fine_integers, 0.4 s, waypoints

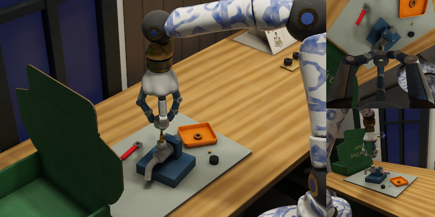R 504 -18 186, -1 0 -100, -99 -17 1, 30, tips 0 -23 146, 21 12 146, -19 11 146. Base. Camera -108 898 957, 46 -69 -56, -84 -55 -1
50445,-1766,18564,23950,-20180,-116,3028,0,-2258,14608,2126,1195,14592,-1935,1139,14584,0,0,0

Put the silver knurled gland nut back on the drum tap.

50418,-1593,15687,23997,-20049,-2,1574,0,-164,13608,-474,-257,13100,503,-285,13020,1,-4,0
